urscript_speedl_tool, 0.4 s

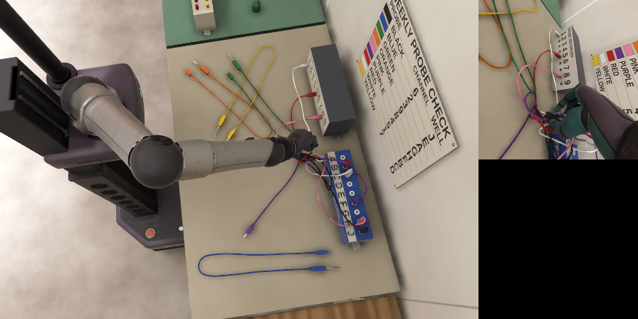R 148 1075 393, 36 92 -18, 45 0 89, 9, tips 15 30 124, 15 63 125, 6 44 75, -10 40 66, -21 39 60. Base. Camera 1168, -5 94 33, 100 5 0

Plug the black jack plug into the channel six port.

speedl(in_tool([0.000, 0.001, 0.019, 0.00, 0.00, 0.00]), a=5)
rq_move(230)
set_thumb([0.000, 0.000, 0.000])
set_index([0.000, 0.000, 0.000])
set_middle([0.000, 0.000, 0.000])
set_ring([0.000, 0.000, 0.000])
set_little([0.000, 0.000, 0.000])
set_base([0.000, 0.000, 0.000])
